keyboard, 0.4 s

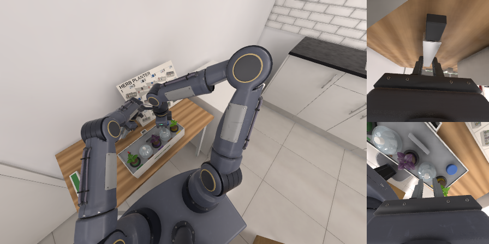R -100 543 363, 0 100 0, -4 0 100, 24. L -383 671 389, -49 73 -48, 73 4 -68, 23. Base. Camera 709, 0 81 59, 100 0 0

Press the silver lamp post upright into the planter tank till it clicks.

R> d65 r17 w53 L> d6 r36 w1 i12 q10 j1 x10
